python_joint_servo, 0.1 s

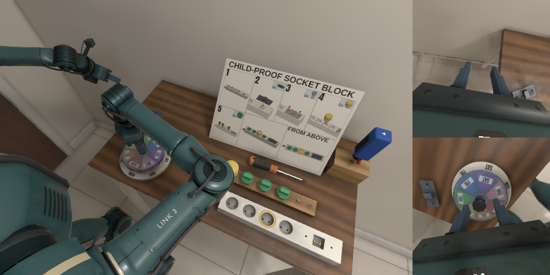R joints 77 8 -80 101 -104 98 127, 382 47 110, 5 3 -100, -61 -79 -5, 50. L joints 103 72 -113 112 -122 57 60, 524 363 125, 58 9 -81, 15 -99 0, 42. Torso joints 379. Base. Camera 201 -364 692, 45 35 -82, 60 -80 -1
right.servo_j([1.352, 0.146, -1.402, 1.758, -1.814, 1.716, 2.220])
right.gripper.move(0.050)
left.servo_j([1.794, 1.251, -1.968, 1.958, -2.125, 0.999, 1.054])
left.gripper.move(0.042)
torso.move(0.379)
base.move(0.000, 0.000, 0.000)

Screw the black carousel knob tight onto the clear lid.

right.servo_j([1.390, 0.287, -1.384, 1.935, -1.869, 1.680, 2.097])
right.gripper.move(0.060)
